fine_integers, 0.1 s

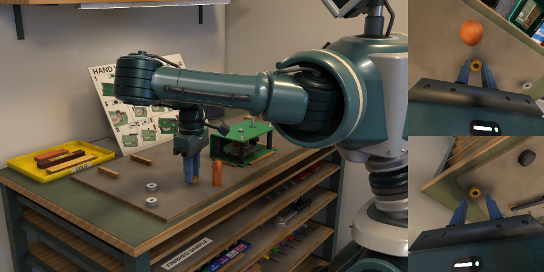R 353 -514 59, 36 -9 -93, 25 97 0, 42. L 398 164 33, 0 0 -100, -25 97 0, 25. Base. Camera -303 941 490, 61 -72 -32, -76 -65 0
35287,-51361,5851,3545,27452,-664,4202,39775,16407,3321,3941,-31124,-70,2480,0,0,0

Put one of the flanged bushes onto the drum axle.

35288,-51363,5860,3545,27451,-664,4202,39798,15839,4021,3953,-31122,-53,0,14,12,4
